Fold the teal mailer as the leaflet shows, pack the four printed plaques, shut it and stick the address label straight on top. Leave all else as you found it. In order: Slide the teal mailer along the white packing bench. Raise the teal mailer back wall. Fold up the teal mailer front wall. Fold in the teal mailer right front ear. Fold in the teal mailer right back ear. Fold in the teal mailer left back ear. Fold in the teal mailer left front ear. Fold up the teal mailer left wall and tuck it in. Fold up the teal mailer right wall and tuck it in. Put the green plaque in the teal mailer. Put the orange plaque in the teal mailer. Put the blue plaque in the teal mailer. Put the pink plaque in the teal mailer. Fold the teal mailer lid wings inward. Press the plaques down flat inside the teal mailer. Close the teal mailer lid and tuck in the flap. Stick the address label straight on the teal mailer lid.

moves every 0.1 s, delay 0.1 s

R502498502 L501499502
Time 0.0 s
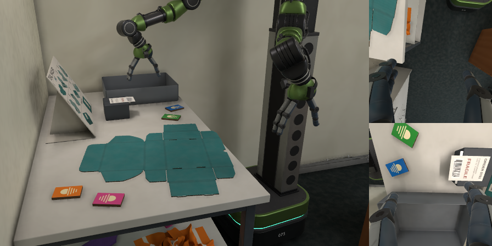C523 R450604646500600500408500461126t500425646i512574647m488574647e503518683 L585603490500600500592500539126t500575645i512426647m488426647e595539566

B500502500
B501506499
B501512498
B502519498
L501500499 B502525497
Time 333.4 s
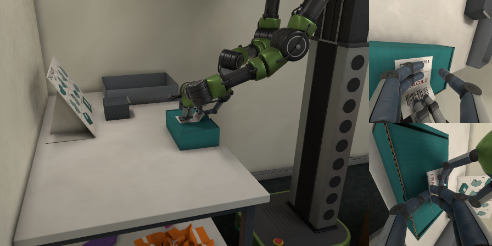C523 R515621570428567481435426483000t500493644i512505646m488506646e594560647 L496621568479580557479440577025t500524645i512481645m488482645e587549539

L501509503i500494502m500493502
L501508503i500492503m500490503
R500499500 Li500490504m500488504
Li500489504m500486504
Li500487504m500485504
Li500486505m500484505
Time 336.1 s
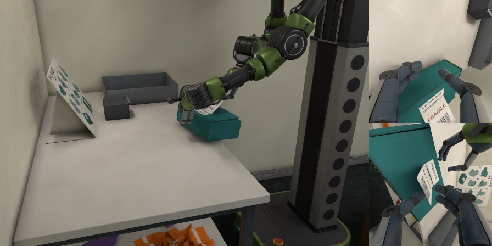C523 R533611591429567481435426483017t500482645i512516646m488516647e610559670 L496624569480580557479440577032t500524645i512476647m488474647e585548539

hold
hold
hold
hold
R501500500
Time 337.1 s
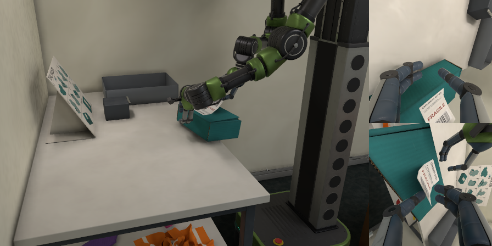C523 R533611591429567481435426483017t500482645i512516646m488516647e610559670 L496624569480580557479440577030t500524645i512477647m488476647e585548539

L504479505
L513471513
L525469522
L536479530
L543490533
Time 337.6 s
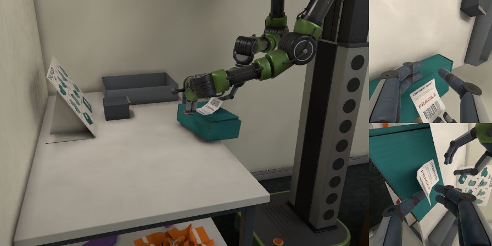C523 R533611591429567481435426483018t500481645i512516646m488516647e610559670 L503614575479580556479440577030t500524645i512477647m488476647e600555544

L539503528
R500500500 L529511520
R496502499 L515515510
R491504497 L503514503
R489504497 L496513499
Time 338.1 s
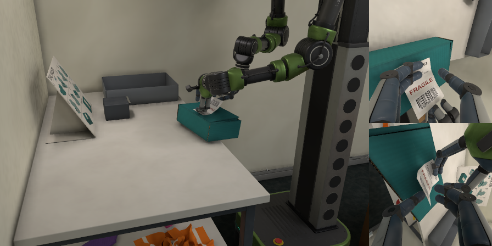C523 R532612590428567481435426483018t500481645i512516646m488516647e610560668 L514618582480580557479440577030t500524645i512477647m488476647e611559547

R490504497t500501501 L493511498
R494502498 L495511499
L497511499
L499509500
Rt500500499 Li500496501m500495501
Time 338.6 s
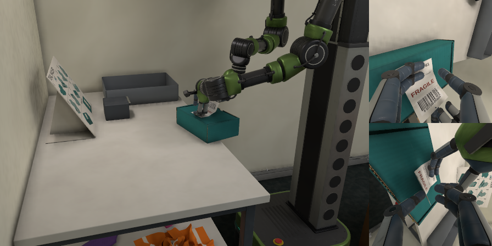C523 R529613589428567481435426483017t500482646i512516646m488516647e609560666 L511622582479580557479440577025t500524645i512482645m488482645e606557546

Li500494502m500493502
Li500492502m500491502
Li500491502m500490502
Li500490503m500489503
L500505501i500489503m500488503
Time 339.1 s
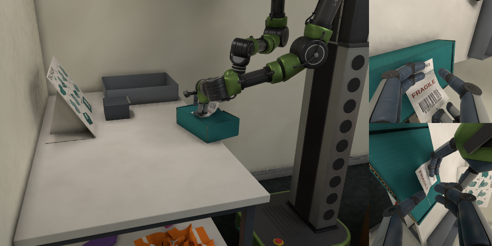C523 R529613589428567481435426483017t500482645i512516646m488516647e609560666 L511622582480580556479440577025t500524645i512482645m488482645e606557546

Rt500499500 Li500489503m500487503
R500501500500500499500 L500506501i500488504m500486504
R500501500501500498500 L500508501i500487504m500485504
R500503500502500496500 L500509501i500486504m500485504
R501506501504500493500 L501511501i500485504m500484504
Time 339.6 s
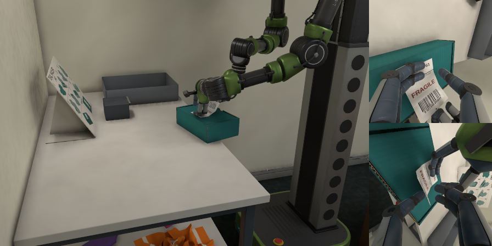C523 R529613590430569482434427482018t500481645i512516646m488516647e608560665 L511622582479580557479440577025t500524645i512481645m488482645e606557546

R501509501506500490500 Li500484504m500483504
R501510501507500488500 Li500483504m500481504
R501510501508500487500 L501511502i500482504
R500510500508500486500 Li500481504m500479504
R500509500508500487500 Li500480505m500478505
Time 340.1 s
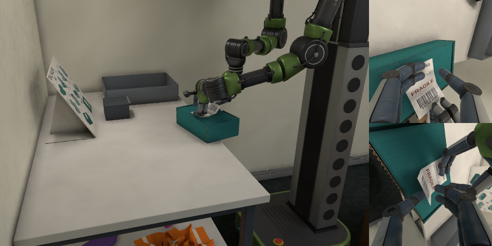C523 R530618590442581489423442475018t500481645i512516646m488516647e603561659 L511622581479580556479440577025t500524645i512482645m488482645e606557546

R499508500507500488500 Li500479505m500477505
R499506500505500492500t500500501 Li500478505m500476505
R498504499 Li500477504m500475504
Li500476504m500474504
hold
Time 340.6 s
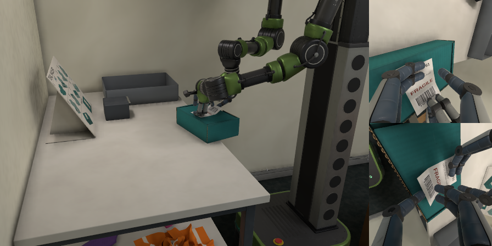C523 R531620591452587495417452472019t500480646i512516646m488516647e599561654 L511621582479580556479440577026t500524645i512481646m488481645e606557546

Rt500502500 Li500475504m500473504
Li500474504m500472504
Rt500502499
R499500500500500500500 Li500473504m500471504
R500500501 Lm500471504
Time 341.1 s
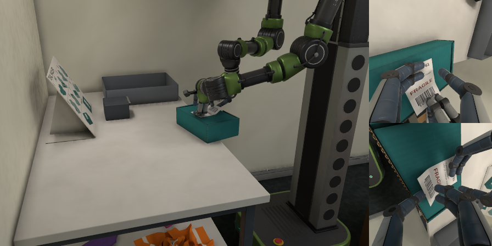C523 R531620591452587495417452472017t500482645i512516646m488516647e599561654 L511621582479580556479440577026t500524645i512480646m488480646e606557546

R502500502501500499500 Li500472504m500470504
R504500503 Lm500469504
R505500504501500498500 Li500471503
R499500500500500500500t500499500 L499500500m500468503
R497500499500500500500 Li500470503
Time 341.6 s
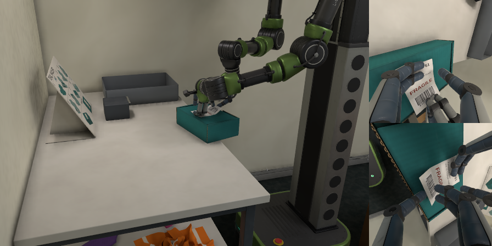C523 R532620591453588495416454471016t500483645i512516646m488516647e599561654 L511621582479580557479440577029t500524645i512477647m488478647e606557546

Lm500469502
L501506498i500478501m500475501
Rt500501500 Li500481501m500477501
Li500482501m500479501
Li500484501m500480501
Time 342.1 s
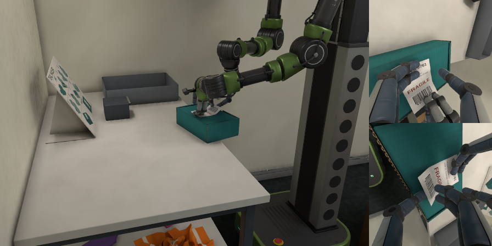C523 R531620591453588496416454471016t500483645i512516646m488516647e599561654 L510619582479580557479440577036t500524645i512470648m488471648e606557546

R500499499500500499500 L502508498i500485501m500481501
L502509498i500486501m500483501
L502510498i500487502m500483502
R501500500 L502511498i500488502m500484502
R502501501 Li500489502m500484502
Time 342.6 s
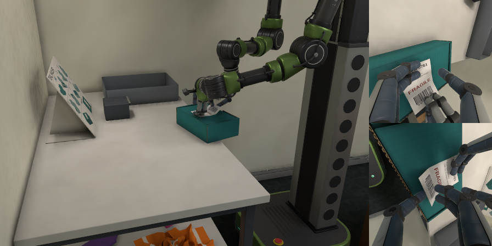C523 R531620591453588495416454471016t500483645i512516646m488516647e599561653 L511620582479580557479440577033t500524645i512473647m488474647e606557546

R503501501 Lm500484502
R503501502 Li500488502m500484502
R503500502 Li500488502
R504500502 L501509501i500489502
R504501502 Lm500484502
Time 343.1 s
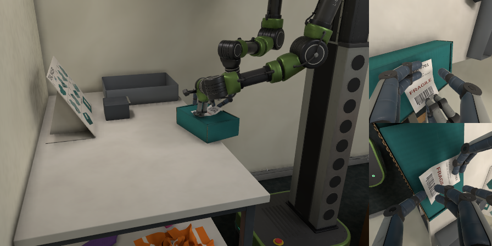C523 R533620591453588495416454471016t500483645i512516646m488516647e600561654 L511620582479580556479440577031t500524645i512475647m488476647e606557546

Li500489502
Lm500484503
Li500490503m500484503
Lm500485503
hold
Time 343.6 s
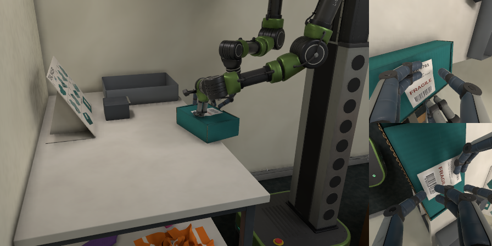C523 R533620592453588495416454471016t500483645i512516646m488516647e600561655 L511620581479580556479440577030t500524645i512476647m488476647e606557546

Li500490502
Li500490502
hold
Li500491502
R499501500
hold
Lm500485503
R499500501
Li500492502
hold
R501500501
R507498505 L500508501
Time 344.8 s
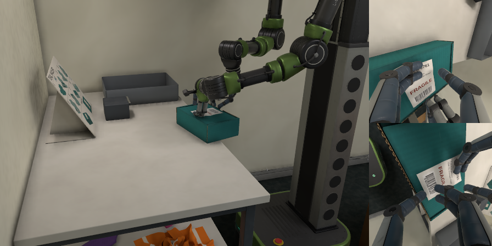C523 R533621592453588496416454471016t500483645i512516646m488516647e600561655 L511621581479580556479440577030t500524645i512476647m488477647e606557546

R515498510499498500500 L498508500
R523500514497493501500 L497508499i500492502
R526504515494487502500 L495507499
R526511515491483505500 L495507499m500484502
R523518513489481507500 L494507498
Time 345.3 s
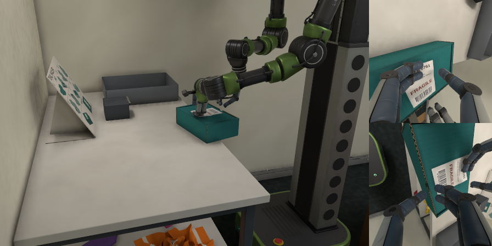C523 R542621597452587485421450464016t500483645i512516646m488516647e609560666 L509621581480580556479440577029t500524645i512477647m488478647e604557546

R517527510489485510500 L496507498
R511532506490490511500
R504531503492496510500 L497506499
R500526500495498507500 Lm500483503
R498517499497500504500 Li500490502m500483503
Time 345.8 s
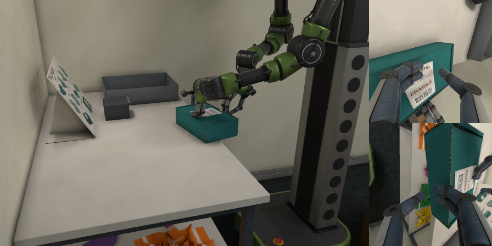C523 R547633599444576467435435461016t500483645i512516646m488516647e617557676 L508621580480580557479440577029t500524645i512477647m488478646e603556546

hold
Lm500483503
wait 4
R499500499
R499500498
Lm500482503
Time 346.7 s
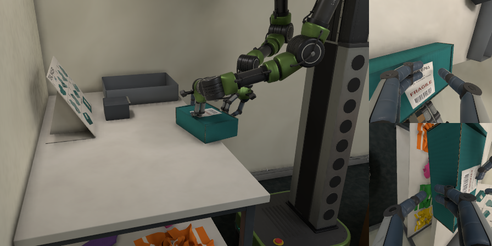C523 R546635599443575466436434462016t500483645i512516646m488516647e617557676 L508621580480580557479440577029t500524645i512477647m488477646e603556546

Li500490502
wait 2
R497501498
R494501496500501500500 L499506500
R489500493 L497505499
R486500491500502500500 L494505498
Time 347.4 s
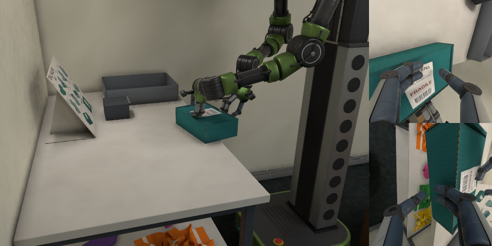C523 R545635597443575466435434463016t500483645i512516646m488516647e616558675 L508621580480580557479440577029t500524645i512477647m488477646e603556545

R484500491 L490505496
R482501491 L487506495i500491501m500483503
R481501492 L484506493
R479500491 L482506493i500492501m500484503
R479500491 L481506493
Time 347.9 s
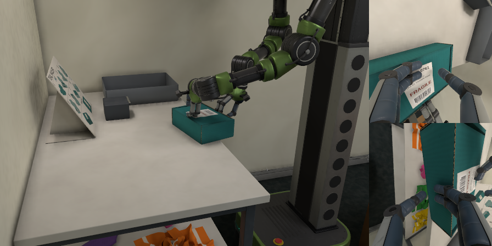C523 R538635594442575467435433463015t500483645i512515646m488515646e612559669 L502620578480580557479440577031t500524645i512475647m488476647e596554544

R478500491 L481506492i500493501
R478501491i500502501m500502501 L481506492i500494501m500485503
R479501491 L482506493
R482501492 L484506494i500495501m500485503
R484500493i500502501m500502501 L487506495m500486503
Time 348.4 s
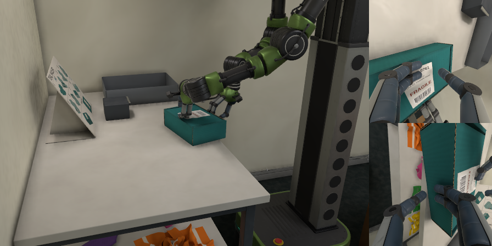C523 R529635591442575467435433464015t500483645i512515646m488515647e608560663 L494620574480580557479440577031t500524645i512475647m488476647e585548542

L492506497
Li500496501
R498500499
Ri500502500m500503500
Ri500502500 Li500496501
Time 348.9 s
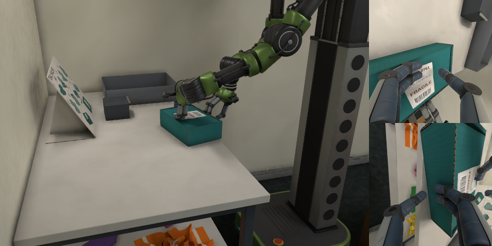C523 R527635590442575467435433463016t500483645i512516647m488516647e606561661 L491620573480580557479440577030t500524645i512476647m488477647e581546541

hold
Li500497501m500486502
L503504502
L503502502
L503498502
L504495502i500498501
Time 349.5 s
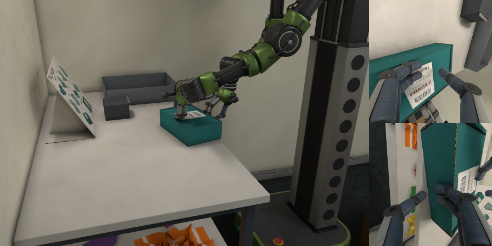C523 R527635590442575467435434463016t500483645i512516647m488516646e606561661 L491620573479580557479440577032t500524645i512474647m488475647e582546541

L503492501i500499501m500488502
L503491501i500503499m500492501
L502493500m500496501
Ri500499500m500500501 Li500503499m500505499
Lm500510498
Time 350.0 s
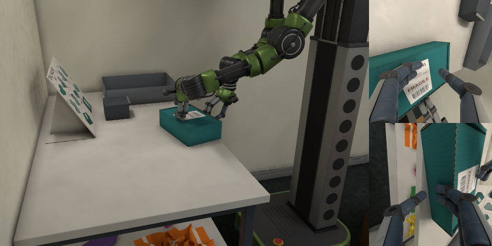C523 R526635590442575467435434463017t500483645i512517647m488517647e606561661 L491618574480580557479440577035t500524645i512476647m488466649e584548541

Lm500510498
Rm500499499 Lm500507499
L501499501
hold
hold
R502499500
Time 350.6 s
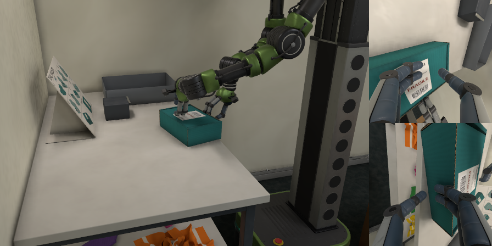C523 R526635590442575467435434463016t500483645i512516647m488516646e606561661 L491617574479580557479440577030t500524645i512477647m488477647e585548542

R503499501
hold
hold
hold
R498500498 L500499499500496500500
R495500496 L499499499500491500500
